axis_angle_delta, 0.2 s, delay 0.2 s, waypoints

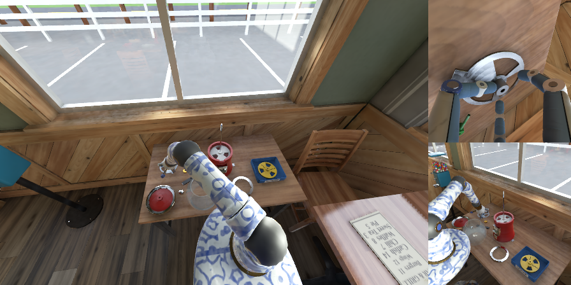R 604 396 16, 45 32 -84, 69 47 55, 53, tips 0 -15 132, 39 22 146, -38 22 146. Base. Head -7 49. Camera 18 142 883, 66 -8 -75, -12 -99 0

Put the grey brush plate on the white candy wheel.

position: 0.0 0.0 -0.1; gripper: 3.9; thumb: 0.0 0.0 0.0; index: -1.0 -0.5 0.4; middle: 0.9 -0.5 0.4
base: 0.0 0.0 0.0
